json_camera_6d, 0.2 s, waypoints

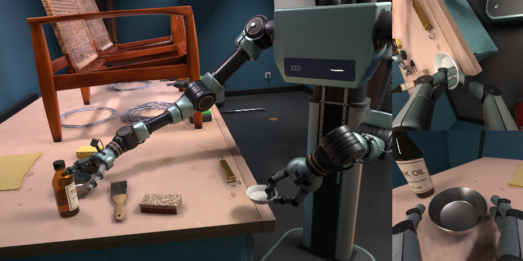R -389 166 1107, -58 59 -55, -76 -17 62, 124, tips 0 -71 146, 12 69 147, -12 70 147. L 210 175 889, -48 60 64, 65 73 -20, 0, tips 0 9 145, 12 -8 147, -12 -7 147. Camera 537, -6 -94 -33
{"right": {"position": [-0.389, 0.166, 1.107], "rotation": [-0.275, -0.786, -0.553, -0.764, -0.171, 0.622], "gripper": 0.124, "thumb": [0.000, -0.071, 0.146], "index": [0.012, 0.069, 0.147], "middle": [-0.012, 0.070, 0.147]}, "left": {"position": [0.210, 0.175, 0.889], "rotation": [0.591, -0.315, 0.743, 0.647, 0.735, -0.203], "gripper": 0.000, "thumb": [0.000, 0.009, 0.145], "index": [0.012, -0.008, 0.147], "middle": [-0.012, -0.007, 0.147]}}

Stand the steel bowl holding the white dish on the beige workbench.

{"right": {"position": [-0.390, 0.170, 1.107], "rotation": [-0.275, -0.783, -0.557, -0.763, -0.174, 0.622], "gripper": 0.124, "thumb": [0.000, -0.070, 0.146], "index": [0.012, 0.070, 0.147], "middle": [-0.012, 0.069, 0.147]}, "left": {"position": [0.210, 0.174, 0.889], "rotation": [0.591, -0.314, 0.743, 0.646, 0.736, -0.202], "gripper": 0.000, "thumb": [0.000, -0.006, 0.137], "index": [0.012, 0.006, 0.140], "middle": [-0.012, 0.004, 0.141]}}
